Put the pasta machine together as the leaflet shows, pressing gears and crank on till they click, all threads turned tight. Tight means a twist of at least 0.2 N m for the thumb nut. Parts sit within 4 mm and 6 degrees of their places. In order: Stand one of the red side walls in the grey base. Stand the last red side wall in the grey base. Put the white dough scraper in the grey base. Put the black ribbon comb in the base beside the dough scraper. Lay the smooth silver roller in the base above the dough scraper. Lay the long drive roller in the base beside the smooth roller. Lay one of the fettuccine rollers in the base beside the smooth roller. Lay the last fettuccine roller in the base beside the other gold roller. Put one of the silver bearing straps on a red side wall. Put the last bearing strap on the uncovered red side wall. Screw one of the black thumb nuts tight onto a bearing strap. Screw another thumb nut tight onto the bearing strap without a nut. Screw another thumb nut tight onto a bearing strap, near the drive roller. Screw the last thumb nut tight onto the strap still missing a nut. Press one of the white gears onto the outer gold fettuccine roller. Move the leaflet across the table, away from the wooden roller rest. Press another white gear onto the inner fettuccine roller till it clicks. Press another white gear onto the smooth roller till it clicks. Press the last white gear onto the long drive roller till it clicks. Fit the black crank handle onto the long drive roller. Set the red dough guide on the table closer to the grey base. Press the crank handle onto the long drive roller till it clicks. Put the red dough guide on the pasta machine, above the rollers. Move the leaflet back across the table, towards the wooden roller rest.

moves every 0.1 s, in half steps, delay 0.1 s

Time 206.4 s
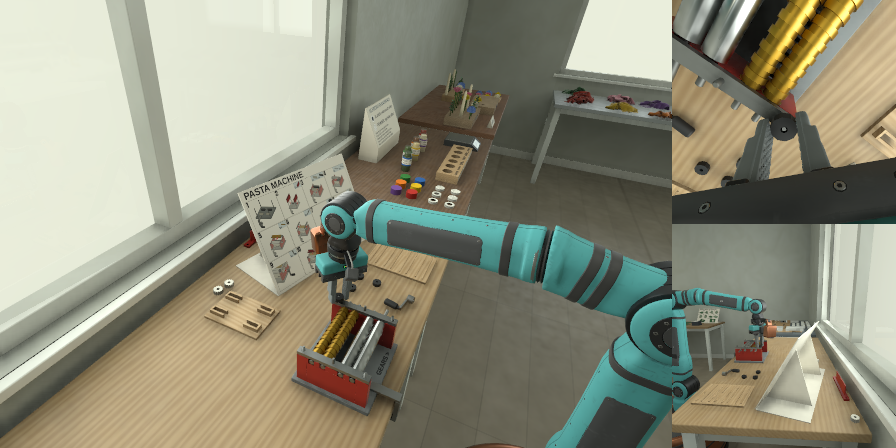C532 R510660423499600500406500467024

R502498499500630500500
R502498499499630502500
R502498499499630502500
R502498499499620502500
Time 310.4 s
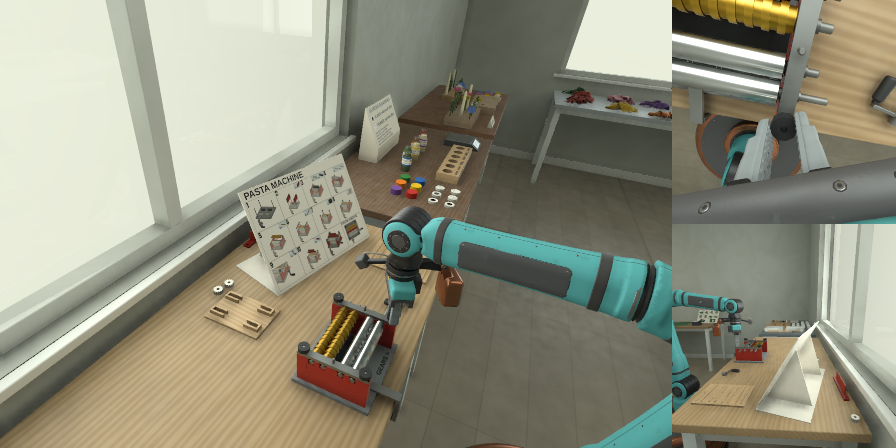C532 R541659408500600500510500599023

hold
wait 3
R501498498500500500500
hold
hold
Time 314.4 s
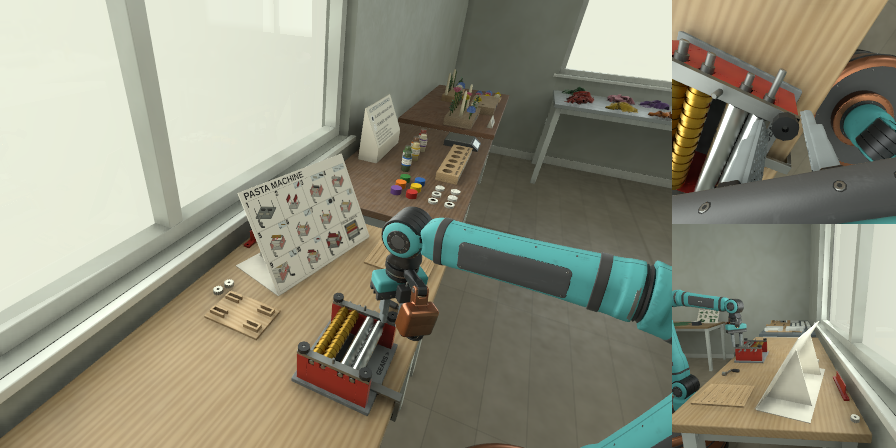C532 R541660408500600500594500534034

R500498500501486498500
R502498499500504500500
R501498498500544500500
R501498498500588500500
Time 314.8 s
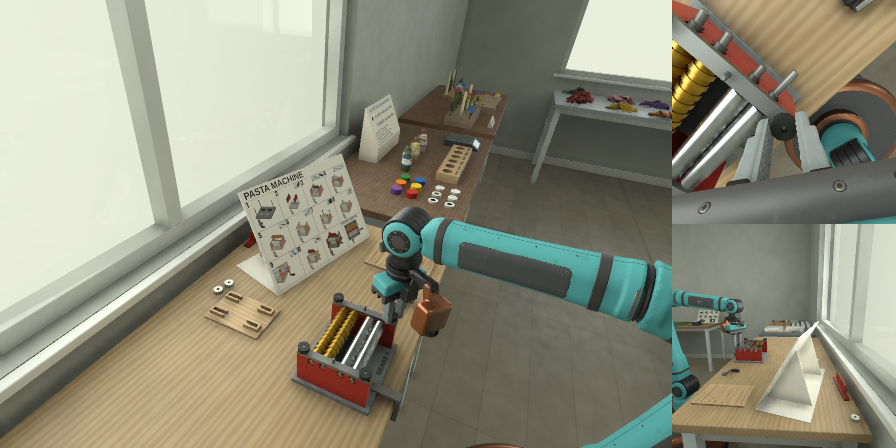C532 R541660408500600500585500552023

R501498498500620500500
R501498498500630500500
R501498498500632500500
R501498498500632500500
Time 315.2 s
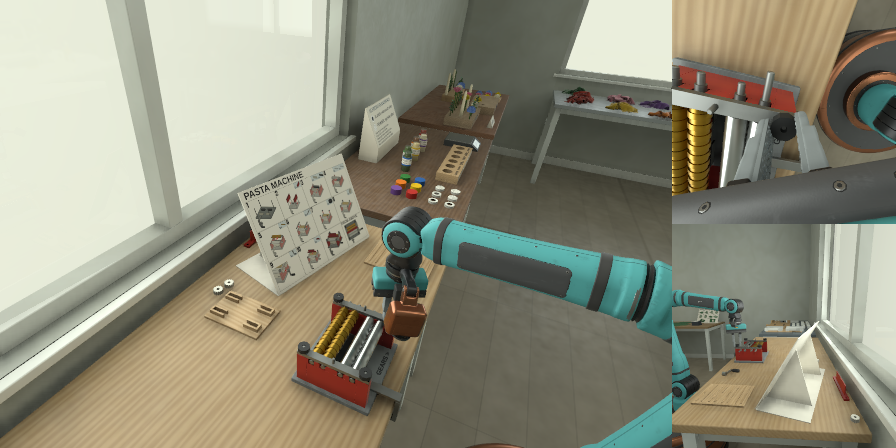C532 R541660408500600500600500493023

R501498498500632500500
R501498498500632500500
R501498498500632500500
R501498498500632500500
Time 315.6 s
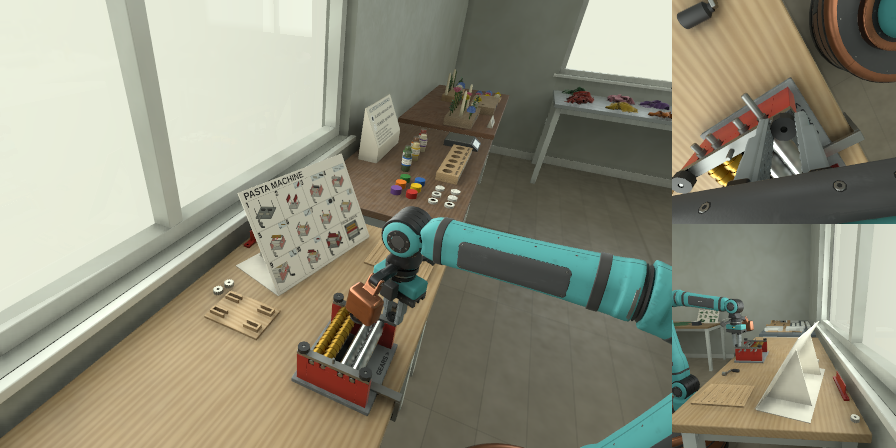C532 R541660408500600500564500423023

R501498498500632500500
R501498498500632500500
R501498498500632500500
R501498498500632500500
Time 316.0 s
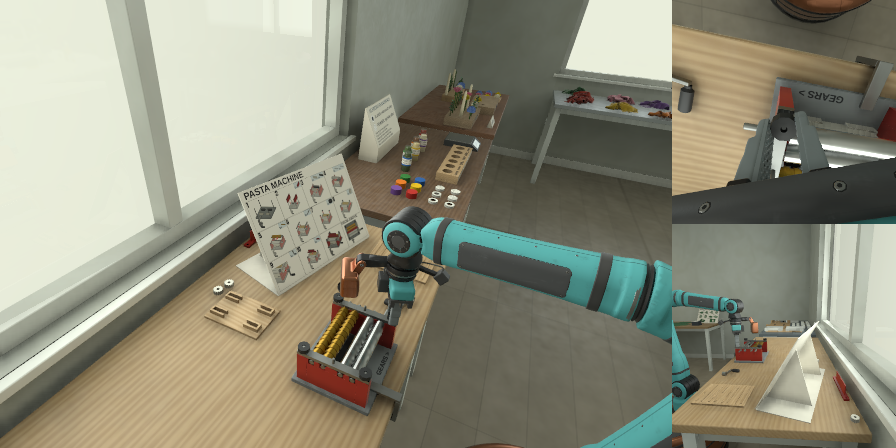C532 R541660408500600500489500401023

R501498498500632500500
R501498498500632500500
R501498498500632500500
R501498498500632500500
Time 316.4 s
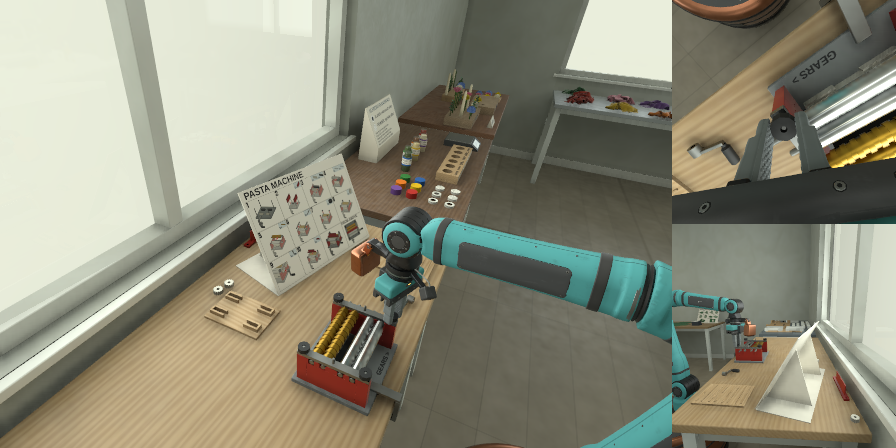C532 R541660409500600500420500440023

R501498498500632500500
R501498498500632500500
R501498498500632500500
R501498498500632500500
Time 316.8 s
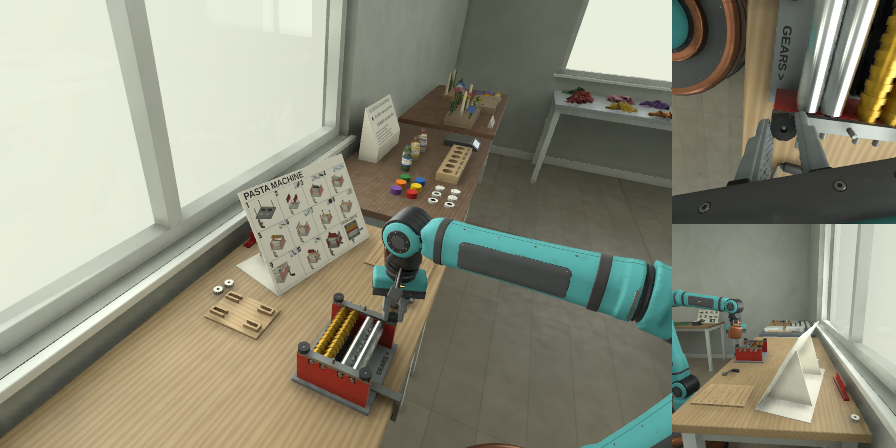C532 R541660409500600500401500516023

R501498498500632500500
R501498498500632500500
R501498498500632500500
R501498498500632500500
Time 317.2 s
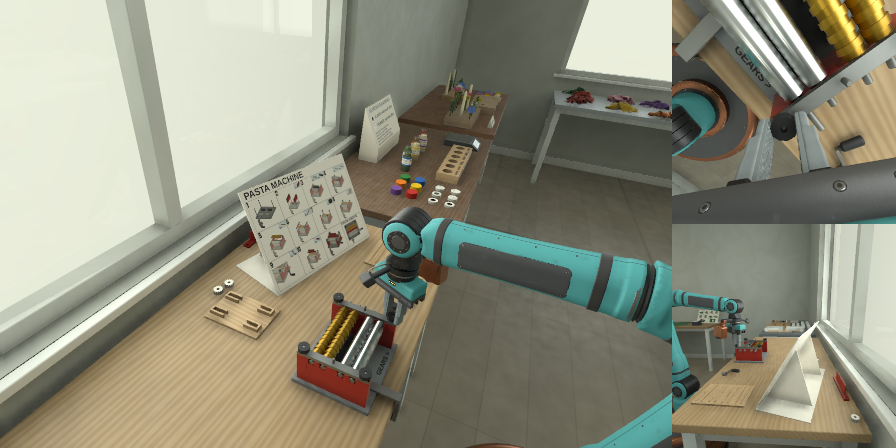C532 R541660409500600500444500583023

R501498498500632500500
R501498498500624500500
R501498498500586500500
R501498498499544502500
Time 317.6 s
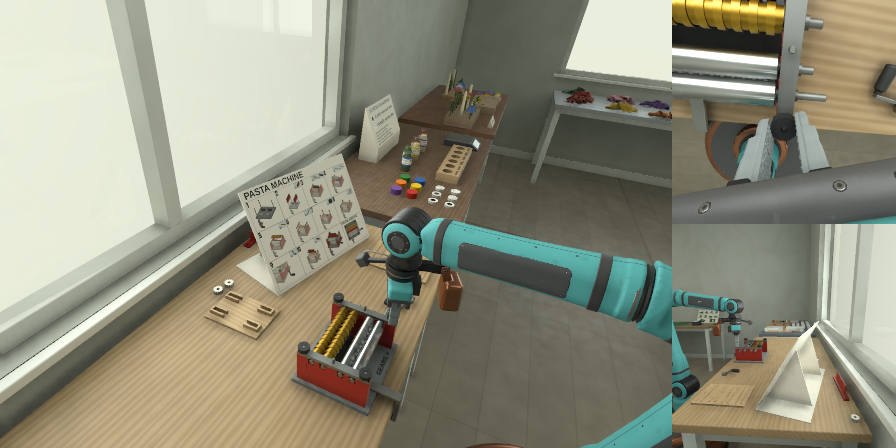C532 R541660408500600500520500598023

hold
hold
hold
R501498498500482500511
